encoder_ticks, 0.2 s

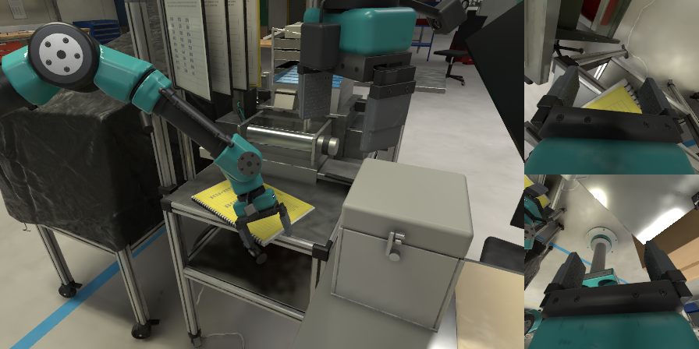R joints -2 25 78 -20 78 14, 631 -386 405, 0 0 -100, -14 -99 0, 94. L joints -22 69 72 8 30 -119, 726 -107 19, 12 -46 -88, -71 58 -40, 94. Camera 384 -603 517, 48 73 -48, 83 -56 -2
2027,2330,2938,1815,2940,2208,94,1801,2829,2870,2144,2392,693,94

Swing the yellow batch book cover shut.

2027,2330,2938,1815,2940,2208,94,1797,2808,2891,2169,2380,693,94
